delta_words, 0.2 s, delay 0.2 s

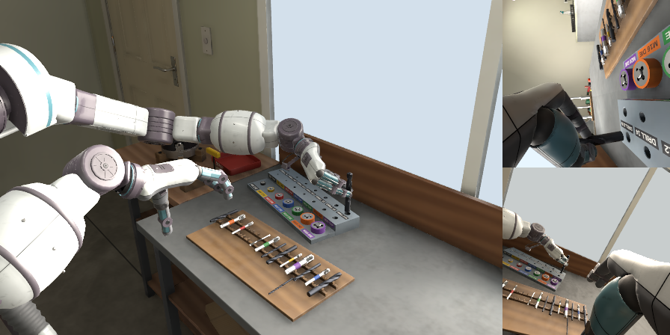R -145 508 857, 27 92 29, 83 -37 42, 119, tips 21 -14 152, 30 130 154, 6 130 154. L 243 674 1204, 83 49 -27, 22 16 96, 2, tips 23 -42 153, 24 -73 154, 9 -56 79. Base. Camera 790, -2 44 90, 100 5 0

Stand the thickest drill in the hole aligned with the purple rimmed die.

R right 0t500500500i500500500m500500500 L left 1 down 8 tipaway 0 close 2t502485495i502514495m500500500 B500500500
